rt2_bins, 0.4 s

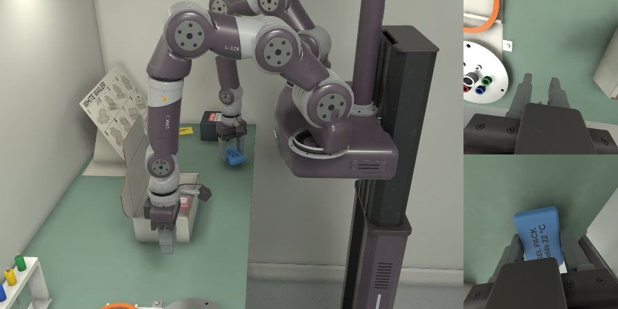R 294 -300 888, 1 0 -100, -83 -56 0, 56. L 397 267 962, 2 1 -100, 0 -100 -1, 28. Base. Camera 178 1079 1650, 7 -87 -48, -100 -7 -2

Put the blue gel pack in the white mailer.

0 136 149 184 136 126 141 109 128 128 128 128 128 128 179 128 128 128
